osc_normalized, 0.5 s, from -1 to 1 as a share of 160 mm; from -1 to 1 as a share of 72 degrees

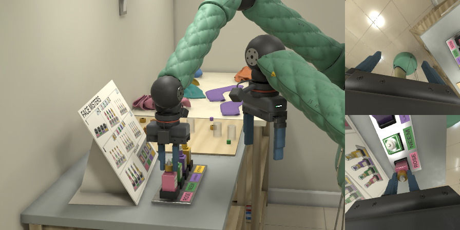R 653 301 98, -1 0 -100, -99 12 1, 25. L 395 518 236, 0 0 -100, 57 -82 0, 110. Camera 370 1767 642, 18 -95 -26, -98 -18 -1

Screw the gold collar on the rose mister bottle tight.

[-0.005, 0.002, -0.003, -0.003, -0.004, 0.012, 0.27, -0.002, 0.001, 0.000, 0.000, 0.000, 0.000, -1.00]
